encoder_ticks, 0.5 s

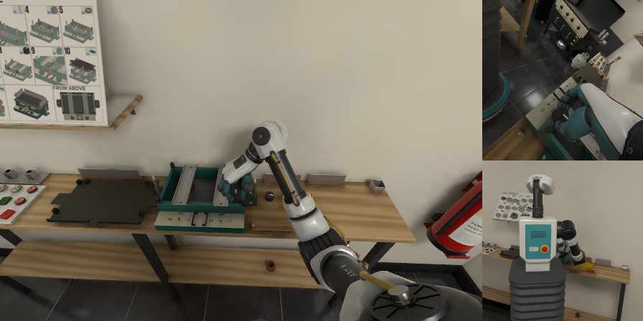R joints 29 24 105 66 -113 -50, 465 -237 147, -1 0 -100, 20 98 0, 25, tips 11 27 124, 23 66 125, 4 69 125, -10 43 56, -22 42 51. Torso joints 391. Base. Head -28 40. Camera 74 -44 662, 67 -35 -65, -46 -89 0
2379,2317,3239,2801,767,1484,25,11,27,124,23,66,125,4,69,125,-10,43,56,-22,42,51,391,0,0,2048,1733,2502

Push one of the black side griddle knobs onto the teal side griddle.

2318,2165,3209,2610,812,1412,10,20,73,99,20,42,115,5,42,112,-10,43,55,-21,41,52,391,0,0,2048,1733,2502
